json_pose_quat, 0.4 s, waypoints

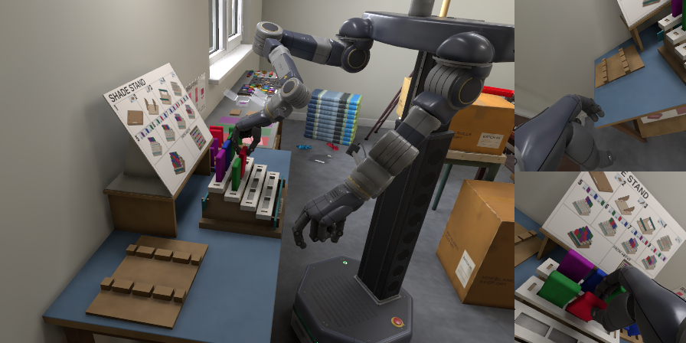R 522 -87 208, 12 -8 -99, 83 -53 14, 12, tips 15 33 124, 24 60 125, 7 60 125, -10 43 56, -22 42 51. L 503 329 182, 0 0 -100, -98 21 0, 58, tips 15 -10 124, 24 -84 126, 7 -83 126, -10 -40 66, -21 -39 60. Base. Camera 860 795 644, -35 -81 -47, -92 38 5
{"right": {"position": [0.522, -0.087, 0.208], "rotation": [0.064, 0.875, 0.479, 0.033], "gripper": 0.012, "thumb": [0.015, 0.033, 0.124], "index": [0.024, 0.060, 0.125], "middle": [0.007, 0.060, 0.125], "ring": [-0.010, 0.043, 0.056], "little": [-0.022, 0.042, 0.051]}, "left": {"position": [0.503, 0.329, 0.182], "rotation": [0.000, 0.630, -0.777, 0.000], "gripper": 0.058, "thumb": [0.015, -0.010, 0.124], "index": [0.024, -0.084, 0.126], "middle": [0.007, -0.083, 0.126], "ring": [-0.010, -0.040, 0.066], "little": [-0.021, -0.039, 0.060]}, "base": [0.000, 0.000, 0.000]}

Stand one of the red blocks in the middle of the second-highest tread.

{"right": {"position": [0.522, -0.087, 0.198], "gripper": 0.000, "thumb": [0.016, 0.051, 0.118], "index": [0.022, 0.052, 0.122], "middle": [0.006, 0.053, 0.122], "little": [-0.021, 0.042, 0.051]}, "left": {"thumb": [0.015, -0.011, 0.124], "middle": [0.007, -0.083, 0.125], "little": [-0.021, -0.038, 0.060]}}
